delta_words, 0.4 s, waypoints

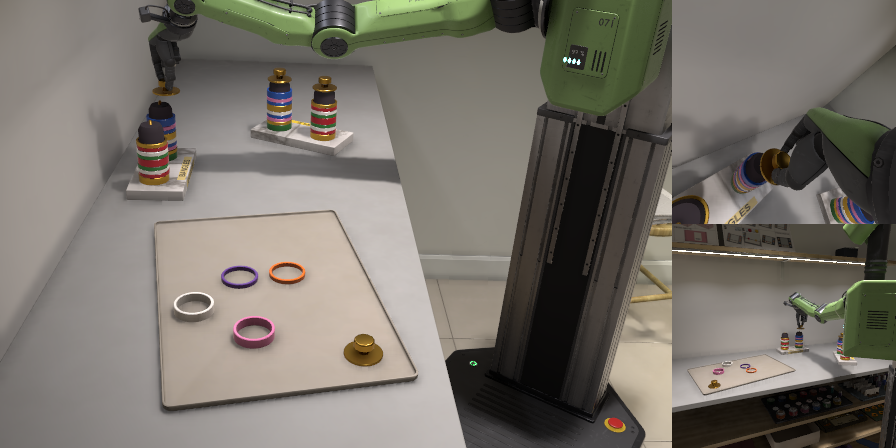R -327 461 1459, 0 100 0, -53 0 85, 14, tips 15 27 124, 15 66 125, 7 45 63, -10 43 56. Base. Camera 1450, 2 47 88, 100 -5 0

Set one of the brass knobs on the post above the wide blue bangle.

R left 14 down 10 near 3 ccw 5 close 14t501511497i501490498m500500500r500500500 B500500500
